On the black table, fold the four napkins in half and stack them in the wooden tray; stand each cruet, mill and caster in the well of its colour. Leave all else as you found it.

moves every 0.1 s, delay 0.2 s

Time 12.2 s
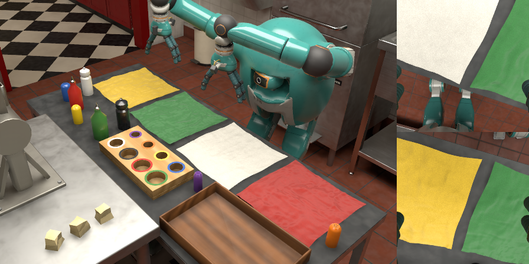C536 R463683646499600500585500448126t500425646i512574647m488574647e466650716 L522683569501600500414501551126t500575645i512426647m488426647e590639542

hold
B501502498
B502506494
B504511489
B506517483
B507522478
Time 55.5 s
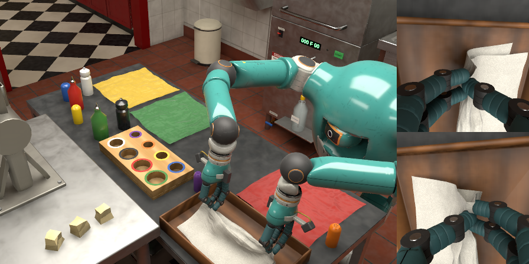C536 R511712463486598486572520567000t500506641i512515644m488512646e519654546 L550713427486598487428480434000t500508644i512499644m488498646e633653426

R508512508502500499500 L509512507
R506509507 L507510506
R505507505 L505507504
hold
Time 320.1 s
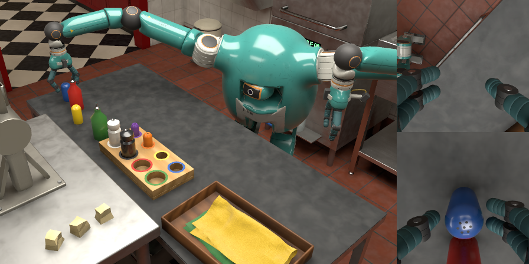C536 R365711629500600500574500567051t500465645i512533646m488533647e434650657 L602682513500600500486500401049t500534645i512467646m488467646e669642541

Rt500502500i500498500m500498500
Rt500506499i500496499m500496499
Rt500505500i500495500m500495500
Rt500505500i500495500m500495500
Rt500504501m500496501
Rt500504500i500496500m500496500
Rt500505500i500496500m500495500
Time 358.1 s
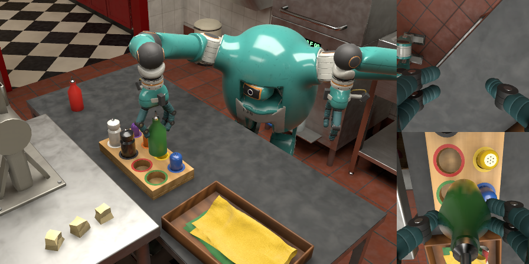C536 R471679505501600500574499567048t500468645i512532646m488533646e461644575 L601682513500600500486500401049t500534645i512467646m488467646e669642541

R498521490
R498526495
R499524498
R500517500
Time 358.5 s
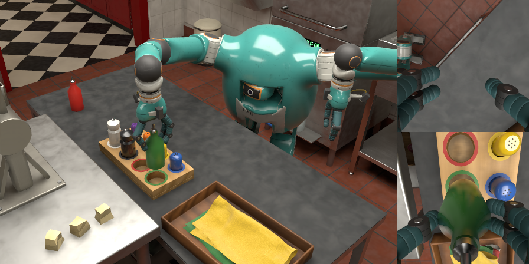C536 R470685497501600500574499567048t500468645i512532646m488533646e467647569 L602682513500600500486500401049t500534645i512467646m488467646e669642541

R500508501
hold
hold
R501499500
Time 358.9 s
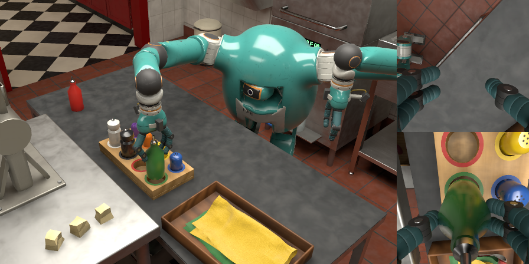C536 R470693497500600500574500567048t500468645i512532646m488533646e464651570 L601682513500600500486500401049t500534645i512467646m488467646e669642541

hold
R501500501499500501500
R501501501
R500502501
R500503501
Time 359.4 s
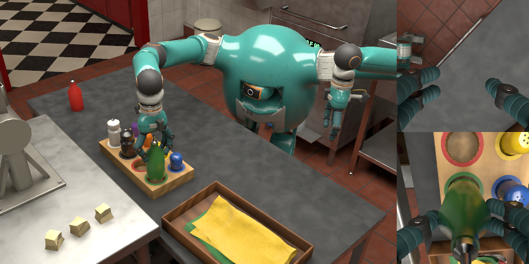C536 R470694497500600499574501567048t500468645i512532646m488533646e464651570 L602682513500600500486500401049t500534645i512467646m488467646e669642541

R500503501
R500503500
R500502500
R500503500
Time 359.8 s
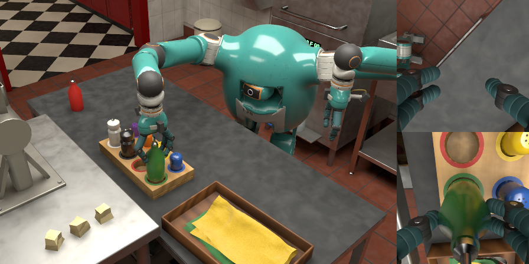C536 R470695497500600499574501567048t500468645i512532646m488533646e463651571 L601682513500600500486500401049t500534645i512467646m488467646e669642541

R500503500
R500503500
R500503500
R500503500
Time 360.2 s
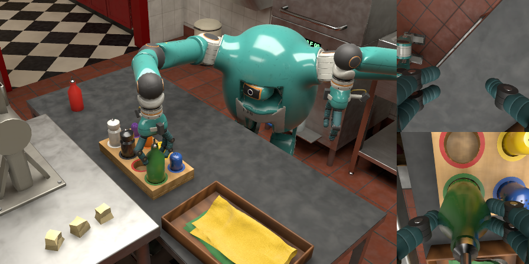C536 R470697497500600499574501567048t500468645i512532646m488533646e462652571 L601682513500600500486500401049t500534645i512467646m488467646e669642541

hold
hold
hold
R500501501
R500504501
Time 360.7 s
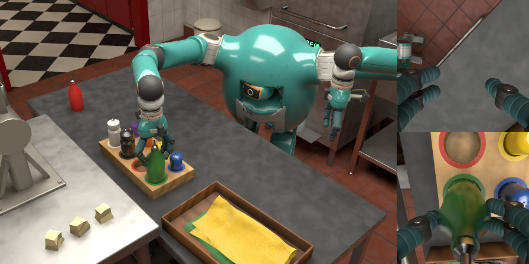C536 R470698497500600499574501567048t500468645i512532646m488533646e462653571 L601682513500600500486500401049t500534645i512467646m488467646e669642541

R500506500
R501506500
R501506500
R500505500
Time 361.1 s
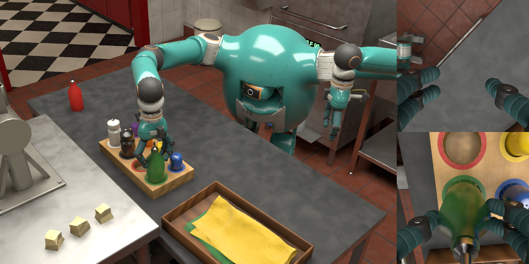C536 R470700497500600499574501567048t500468645i512532646m488533646e461654571 L601682513500600500486500401049t500534645i512467646m488467646e669642541

R500504500
R500504500t500517496i500487498m500486497
R500503500t500506499i500496499m500495499
Rt500499500i500501500m500501500
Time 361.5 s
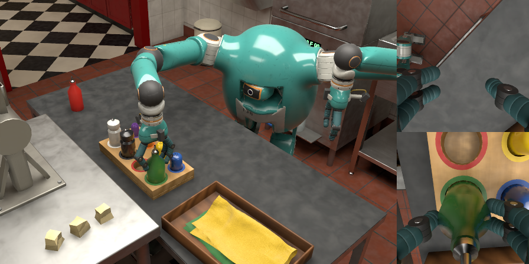C536 R470702497500600499574501567048t500468645i512532646m488533646e461655571 L601682513500600500486500401049t500534645i512467646m488467646e669642541

Rt500498500i500502500m500502500
Rt500497500i500503500m500503500
Rt500497500i500504500m500504500
Rt500493500i500507500m500506500
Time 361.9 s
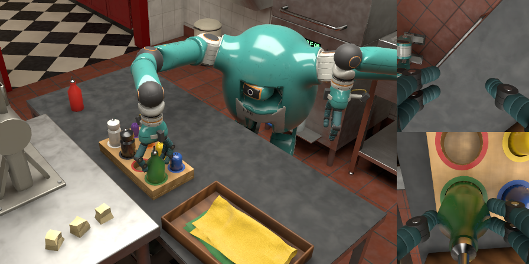C536 R470703497500600499574501567052t500465645i512534646m488535646e461655571 L602682513500600500486500401049t500534645i512467646m488467646e669642541

hold
Rt500496500
hold
hold
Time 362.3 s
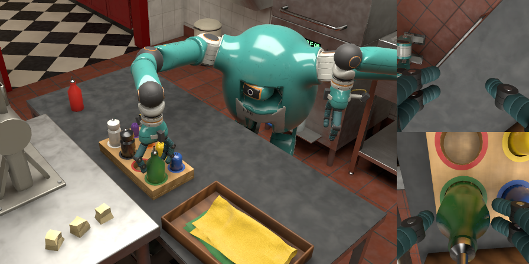C536 R470703497500600499574501567064t500459645i512540646m488540646e461655571 L602682513500600500486500401049t500534645i512467646m488467646e669642541

hold
R500491500
R500481500t500499500
R500470500
R500465501i500501500m500501500
R497462504
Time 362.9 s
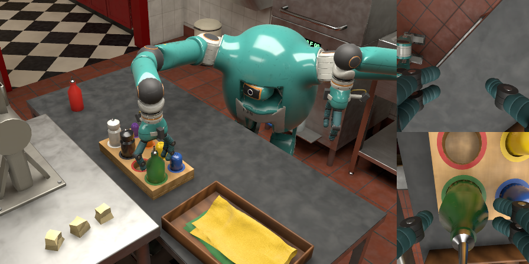C536 R470699497500600499574501567065t500458645i512541646m488541646e462653571 L601682513500600500486500401049t500534645i512467646m488467646e669642541

R494463508t500499500i500502500m500502500
R489469515
R485479522501500500500
R484490528
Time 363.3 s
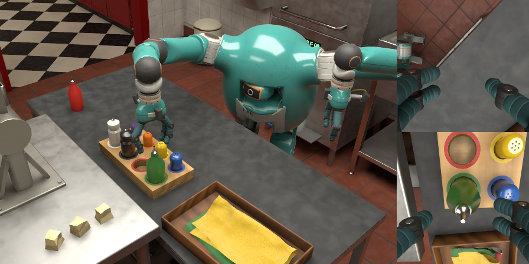C536 R469684499500600499574501567067t500457645i512541646m488541646e465646571 L602682513500600500486500401049t500534645i512467646m488467646e669642541

R485496531
R487499534
R487500537e472498535
R486501539
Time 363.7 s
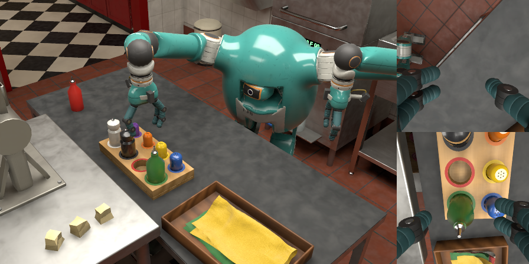C536 R462678510500600499574501567068t500457645i512542646m488542646e455644581 L601682513500600500486500401049t500534645i512467646m488467646e669642541

R486500540
R485500539501500499500
R484500538t500499500
R482500536
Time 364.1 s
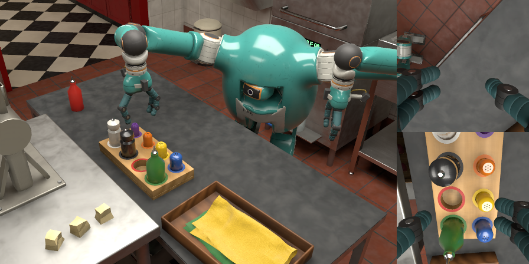C536 R456678526499600499574501567068t500457645i512542646m488542646e443644596 L602682513500600500486500401049t500534645i512467646m488467646e669642541

R481500534
R479500532
R478500531
R478500530
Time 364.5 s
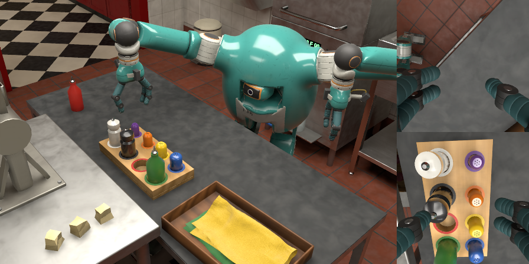C536 R448677542500600499574500567069t500456645i512542646m488542646e436645611 L602682513500600500486500401049t500534645i512467646m488467646e669642541

R477501530
R476501530
R476500530
R475500530
